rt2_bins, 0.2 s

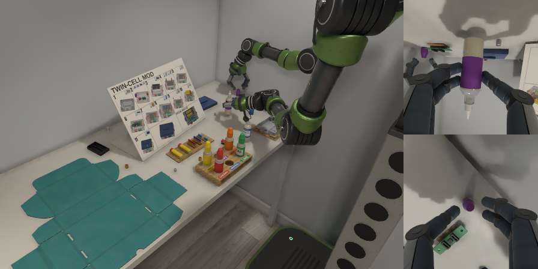R 707 -310 876, 2 -25 -97, -65 -74 18, 33, tips 0 -25 146, 12 25 147, -12 25 147. L 598 -94 897, 84 -32 -43, 35 94 0, 25, tips 0 22 146, 12 -20 146, -12 -20 146. Base. Camera -121 891 1545, 55 -61 -57, -73 -69 3

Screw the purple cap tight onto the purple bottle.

0 128 129 116 128 128 128 187 128 128 128 128 128 128 128 128 128 128 128 128 128 128 128 236 128 128 128 128 128 128 128 128 128 128 128 128
